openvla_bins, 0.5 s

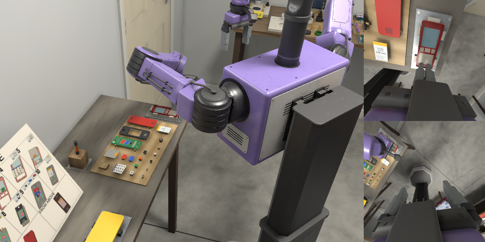R 199 -290 1387, -3 80 61, 82 -33 47, 94. L -28 -61 1578, -2 80 60, 27 -57 77, 7. Base. Camera 962, 3 -80 -61

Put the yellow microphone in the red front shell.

128 128 128 128 128 128 255 128 128 128 128 128 128 16 128 128 128
